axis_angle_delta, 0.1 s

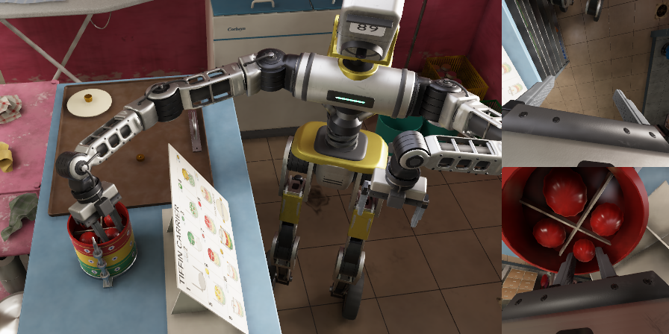R 522 -497 139, 13 36 -93, -94 35 0, 38. L 379 137 265, 0 0 -100, 0 100 0, 110. Base. Camera 1174 2 1189, -67 -16 -73, -26 96 3

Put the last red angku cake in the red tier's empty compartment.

right position: 0.0 0.0 -0.9; rotation: -0.93 -0.06 -0.36 0.1; gripper: 3.6
left position: 0.0 0.0 0.0
